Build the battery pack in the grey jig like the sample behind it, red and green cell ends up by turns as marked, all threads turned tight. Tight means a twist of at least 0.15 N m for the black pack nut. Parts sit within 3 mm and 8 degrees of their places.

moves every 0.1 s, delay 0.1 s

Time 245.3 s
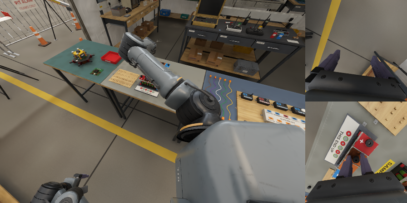C555 R489657420500600500446500584026e480557352 L407677231500600500492500400094e482641186 E415555

R500500500500449500500
R500500500500449500500e497510499
R501500500500449500500e499505500
R500500500500449500500e500500500
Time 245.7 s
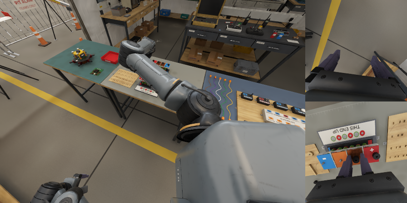C555 R489657420500600500402500522026e477562351 L407677231500600500492500400094e482641187 E415555

R500500500500460500500
R500500500500481500500
hold
R500500500
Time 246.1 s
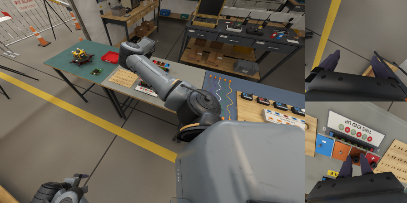C555 R489657420500600500401500485026e477563351 L407677231500600500492500400094e482641186 E415555

R500500500500501500474
hold
hold
hold
hold
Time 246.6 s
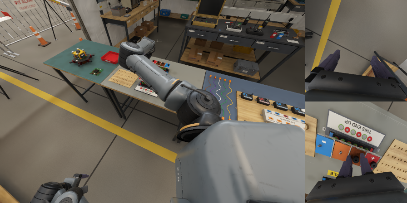C555 R489657420500600500401500486025e477563351 L407677231500600500492500400094e482641186 E415555

hold
hold
hold
R500500500500511500500e503493502
R500500500500532500500
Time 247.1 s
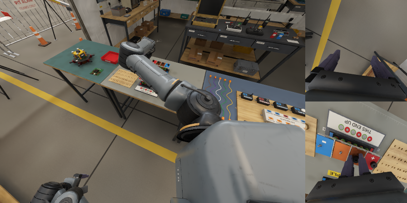C555 R489657420500600500401500488018e478562351 L407677231500600500492500400094e482641186 E415555

R500500500500547500500
R500500500500551500500
R500500500500551500500e509482504
R500500500500551500500
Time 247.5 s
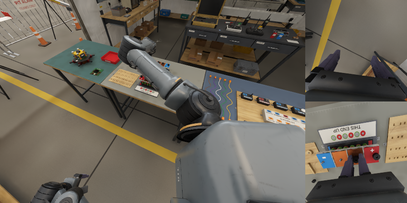C555 R489657420500600500416500554018e480555353 L407678231500600500492500400094e482641186 E415555

R500500500500551500500
R500500500500552500500
R500500500500552500500
R500500500500551500500e514482504
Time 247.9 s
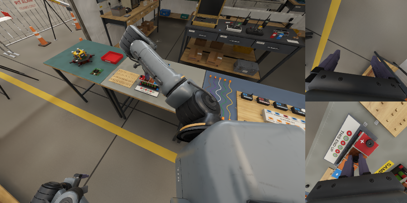C555 R489657420500600500479500598018e485548354 L407677231500600500492500400094e482641187 E415555

R500500500500551500500
R500500500500551501500
R500500500501551500500
R500500500500551500500
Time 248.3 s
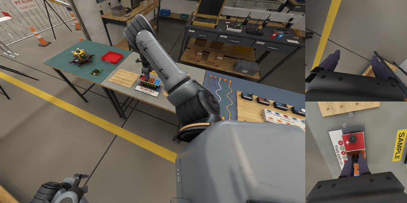C555 R489657420500600500554500584018e491542356 L407677231500600500492500400094e482641186 E415555

R500500500500552500500
R500500500501552500500
R500500500500551500500
R500500500500551500500e520491506
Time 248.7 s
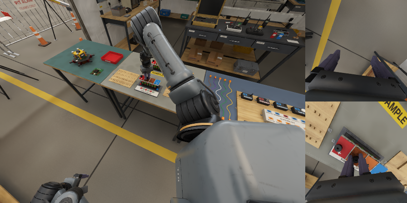C555 R489657420500600500598500521018e498537358 L407677231500600500492500400094e482641186 E415555

R500500500500551500500
R500500500500551500500
R500500500500551500500
R500500500500551500500
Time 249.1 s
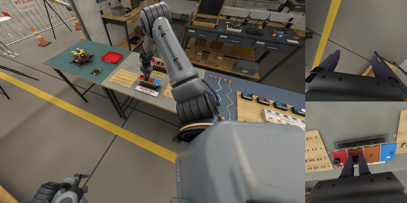C555 R489657420500600500584500446018e506535361 L407677231500600500492500400094e482641186 E415555

R500500500500551500500
R500500500500551500500
R500500500500551500500
R500500500500551500500e510501503
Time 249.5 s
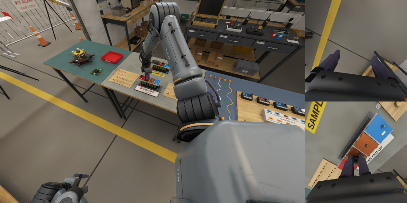C555 R489657420500600500521500402018e514535364 L407677231500600500492500400094e482641186 E415555

R500500500501551500500e502499500
R500500500501551500500e502500501
R500500500500540500500
R500500500500519500500
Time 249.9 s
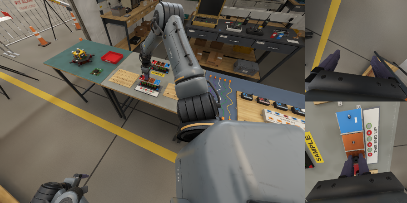C555 R489657420500600500448500415018e516536365 L407677231500600500492500400094e482641186 E415555

hold
hold
R500500500500500500510
R500500500500500500508
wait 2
